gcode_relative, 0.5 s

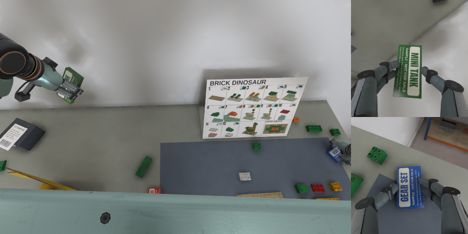R 403 -754 23, 26 -43 -86, -86 -52 0, 47, tips 0 -33 145, 12 28 147, -12 34 147. L 466 357 379, 43 10 -90, 49 81 32, 47, tips 0 32 145, 12 -30 146, -12 -35 147. Base. Head 2 60. Camera 119 2 802, 50 2 -87, 3 -100 0

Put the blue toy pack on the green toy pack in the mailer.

T1 G91 G1 X-2.7 Y2.9 Z35.7 A0.0 B0.0 C0.0 S24.3
T1 M100 (thumb) 0.0 2.7 -1.5
T1 M100 (index) 0.0 -1.6 0.0
T1 M100 (middle) 0.0 -2.4 -1.1
T2 G91 G1 X0.0 Y0.0 Z0.0 A0.0 B0.0 C0.0 S32.7
